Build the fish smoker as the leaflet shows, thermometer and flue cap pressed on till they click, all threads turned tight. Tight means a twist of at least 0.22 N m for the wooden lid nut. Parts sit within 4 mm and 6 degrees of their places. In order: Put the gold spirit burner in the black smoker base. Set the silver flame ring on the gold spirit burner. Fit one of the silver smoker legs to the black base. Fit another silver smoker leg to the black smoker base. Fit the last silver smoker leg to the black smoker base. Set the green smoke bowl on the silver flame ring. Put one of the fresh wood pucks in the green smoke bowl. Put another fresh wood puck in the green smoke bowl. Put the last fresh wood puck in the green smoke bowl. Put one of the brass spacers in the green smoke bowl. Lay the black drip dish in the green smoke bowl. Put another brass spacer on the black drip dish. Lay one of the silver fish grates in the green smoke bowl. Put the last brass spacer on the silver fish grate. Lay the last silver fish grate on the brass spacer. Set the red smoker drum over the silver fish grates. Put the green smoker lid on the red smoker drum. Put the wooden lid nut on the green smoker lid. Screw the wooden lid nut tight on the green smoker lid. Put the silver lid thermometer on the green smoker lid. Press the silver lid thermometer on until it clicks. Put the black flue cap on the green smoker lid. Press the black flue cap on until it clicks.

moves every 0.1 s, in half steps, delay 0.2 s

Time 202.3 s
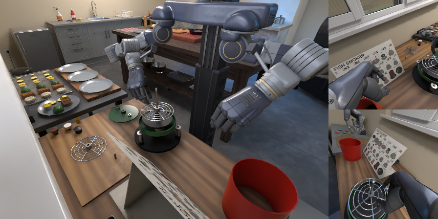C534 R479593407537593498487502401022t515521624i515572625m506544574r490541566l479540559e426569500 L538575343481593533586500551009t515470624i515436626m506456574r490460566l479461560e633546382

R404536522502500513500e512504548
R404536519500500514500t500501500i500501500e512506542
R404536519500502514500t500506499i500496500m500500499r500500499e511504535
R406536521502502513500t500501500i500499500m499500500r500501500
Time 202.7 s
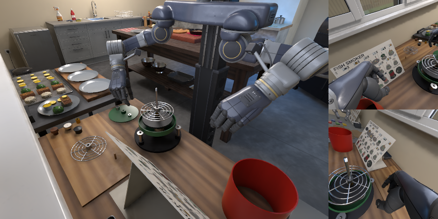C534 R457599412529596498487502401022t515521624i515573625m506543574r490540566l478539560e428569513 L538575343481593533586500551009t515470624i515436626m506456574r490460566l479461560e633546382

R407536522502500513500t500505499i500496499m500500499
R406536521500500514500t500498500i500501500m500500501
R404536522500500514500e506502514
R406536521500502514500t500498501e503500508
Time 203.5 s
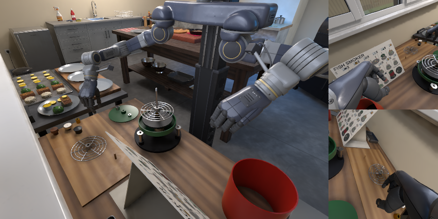C534 R414616421509600500485501401020t515523625i515572625m506543575r490541566l478539560e432572521 L538575343481593533586500551009t515470624i515436626m506456574r490460566l479461560e633546382

R406536521500502514500
R410536519500500514500
R427528516500500511500
R449518513500500508500
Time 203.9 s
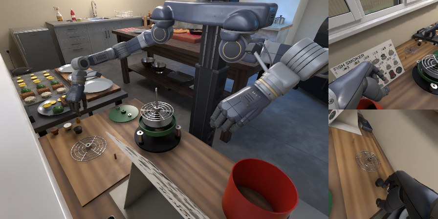C534 R392624425499600500485500401019t515523625i515571626m506543575r490540566l478539560e431573518 L538575343481593532586500551009t515470624i515436626m506456574r490460566l479461560e633546382

R476508508
R494500503
hold
hold
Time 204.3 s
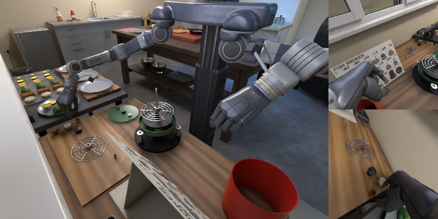C534 R379629428494600501485500401019t515523625i515570626m506543575r490540566l478539560e431574515 L538575343481593532586500551009t515470624i515436626m506456574r490460566l479461560e633546382

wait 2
R503500500
hold
R501498499
hold
R501498501
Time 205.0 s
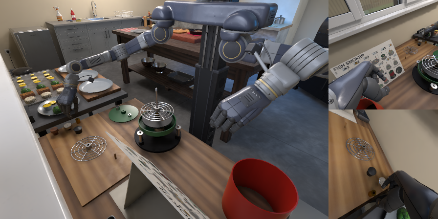C534 R379629428493600501485500401019t515523625i515570626m506543575r490540566l478539560e431575515 L538575343481593533586500551009t515470624i515436626m506456574r490460566l479461560e633546382

hold
R509510503e500498503
R518528504501502501500
R518536504t500501500
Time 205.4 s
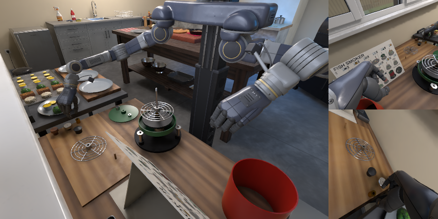C534 R380629427493600501485500401019t515523625i515570626m506543575r490540566l478539560e431574515 L538575343481593533586500551009t515470624i515436626m506456574r490460566l479461560e633546382

R510534501
R501526501t500506500i499494500
R501516501t500506500
R501506501t500506500i500494500
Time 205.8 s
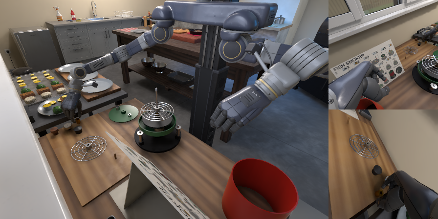C534 R382637428493600502484500401018t515524625i515570626m506543575r490540566l478539560e433577515 L538575343481593533586500551009t515470624i515436626m506456574r490460566l479461560e633546382

Rt500505500i501493500
Rt500506500i501494500
Rt500501499i500498499
Rt501507498i501493498m500500499r500500499
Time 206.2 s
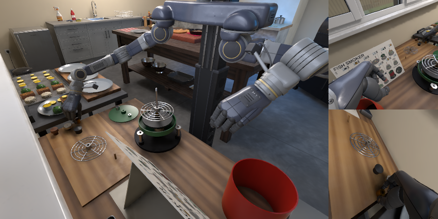C534 R382638428493600502484500401007t515531625i515563626m506543575r490540566l478539560e433578515 L538575343481593533586500551009t515470624i515436626m506456574r490460566l479461560e633546382

Rt501512496i502488496m500500497r500500497l501501498
Rt502517495i503484495
Rm500500497r500500497l501501497
Rt501511497i501490497m500500497r500500497
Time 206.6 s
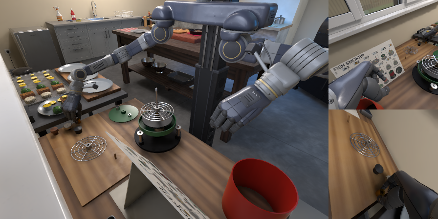C534 R382638428493600502484501401005t515532624i516561625m506544573r490540564l479539558e433578515 L538575343481593533586500551009t515470624i515436626m506456574r490460566l479461560e633546382

R501486501t500508498i500493498m500500497r500500497l500500498
R501468501499500499500m500500497r500500497l500500498
R517450497499498499500t501508498m500500497r500500497l500500498
R546440492499496499500m500500497r500501498l500501498e495476523
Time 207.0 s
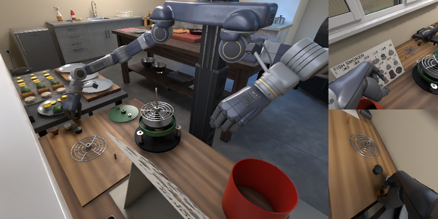C534 R382636428493600502484500401005t515532624i515561626m506544569r490540561l479540555e433578515 L538575343481593533586500551009t515470624i515436626m506456574r490460566l479461560e633546382

R572438488500494500500
R586442485500490500500t501509497i502491497m500500497r500501499l500501498
R590446481500490500500t501511497i502489497r500501498
R590448481500490500500t501512496i502488496m500501498l500501498e495482509
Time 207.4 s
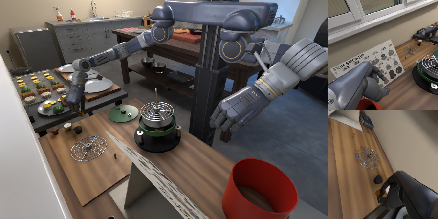C534 R394624425493600501488500401005t515532624i515561626m507544566r490541558l478541553e432574520 L538575343481593533586500551009t515470624i515436626m506456574r490460566l479461560e633546382

R592448482499490499500t501514495i502486495m500501498r499501499e492478503
R592448482500490497500t501516495i502485494r499501499e489478497
R590448484501490499500t502517495i503483494r499502499
R590446484500490500500
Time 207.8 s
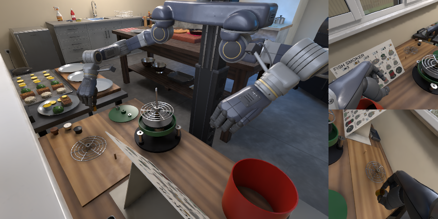C534 R414612420493600500496499400004t515533624i516560625m507545563r490542556l478542551e432570522 L538575343481593533586500551009t515470624i515436626m506456574r490460566l479461560e633546382

R592446482499490499500
R590448481500490500500
R590448481500492500500e478468460
R592446482501492499500e476464452
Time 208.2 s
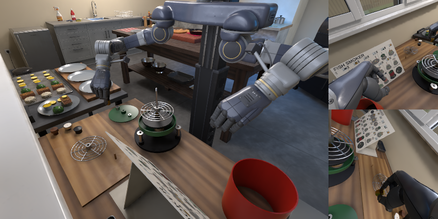C534 R434600416493600499503499400004t515533624i517560626m507545563r489543556l478542551e428566519 L538575343481593533586500551009t515470624i515436626m506456574r490460566l479461560e633546382

R590446484501490499500e479466444
R590448484499490499500e483464437
R592448482499490499500e484460430
R592448482500490500500
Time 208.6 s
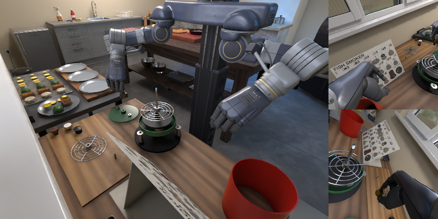C534 R454589411493600499510500401004t515533624i517560626m507545563r489543556l478542551e423558508 L538575343481593533586500551009t515470624i515436626m506456574r490460566l479461560e633546382

R590448484500490500500
R590446484500490500500
R580452485500492500500
R562464490499494499500e510464440
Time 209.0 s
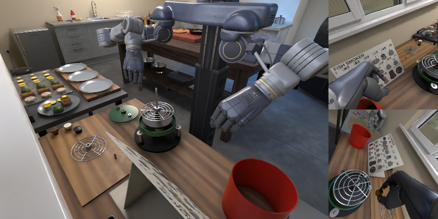C534 R475577407493600499518500402004t515533624i517560626m507545563r489543556l478542551e421549491 L538575343481593533586500551009t515470624i515436626m506456574r490460566l479461560e633546382

R538478495500496497500e509478464
R513490501e504492487
Rt503511497i501488496
Rt503507498i500493498
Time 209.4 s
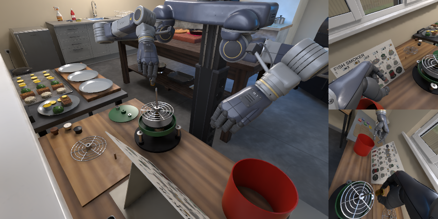C534 R487570404494600499522500402004t515533624i517560626m507545563r489543556l478542551e423540477 L538575343481593533586500551009t515470624i515436626m506456574r490460566l479461560e633546382

Rt502507498
Rm500500501
Rr500500501
R500500503
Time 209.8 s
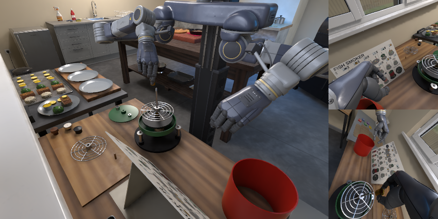C534 R486570404494600499522500402005t517533624i516561626m507545562r489543556l478542551e423540477 L538575343481593533586500551009t515470624i515436626m506456574r490460566l479461560e633546382

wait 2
R502500504
R503502506499500501500
R506506506
R507508507497498500500t499507498l500500501
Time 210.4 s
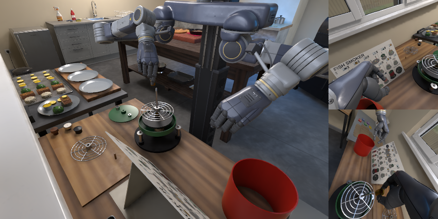C534 R486571404494600498522500402005t517533624i516561626m507545563r490543557l478542551e423540477 L538575343481593533586500551009t515470624i515436626m506456574r490460566l479461560e633546382

R507506507
R507506507499500501500
R509508505499500501500
R507508504
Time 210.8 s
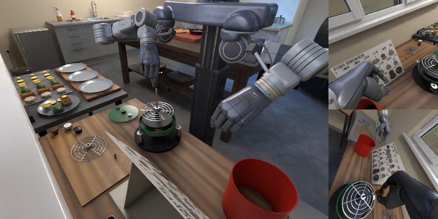C534 R488572405493600497522499403005t516533624i516561626m507545563r490543557l478542552e423541477 L538575343481593533586500551009t515470624i515436626m506456574r490460566l479461560e633546382

R506508506499500501500
R503510506
R502510504
R500508503
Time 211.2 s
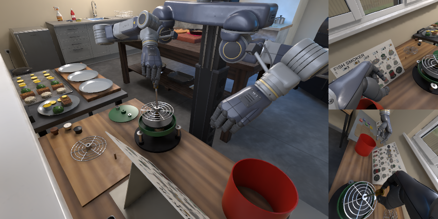C534 R489575406492600496523498403005t516533624i516561626m507545563r490543557l478542552e423542476 L538575343481593533586500551009t515470624i515436626m506456574r490460566l479461560e633546382

R500510503
R500510503
R500510503
R500510503
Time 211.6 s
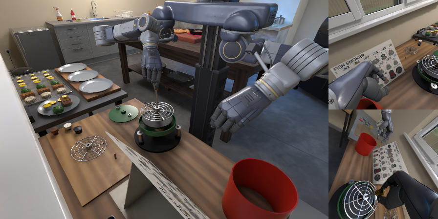C534 R489577406492600496523498403005t516533624i516561626m507545563r490543557l478542552e423543476 L538575343481593533586500551009t515470624i515436626m506456574r490460566l479461560e633546382

R499508504
R499506504
hold
hold
